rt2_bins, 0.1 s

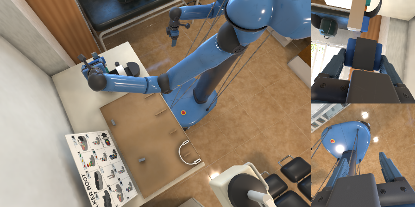R 165 -216 103, 0 0 -100, 0 -100 0, 72. L 656 48 344, 24 -78 -57, 96 30 -1, 78. Base. Camera 421 591 1121, -5 -34 -94, -98 18 -1

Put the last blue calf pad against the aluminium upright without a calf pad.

0 128 128 128 128 128 128 59 122 126 126 128 128 128 69 128 128 128
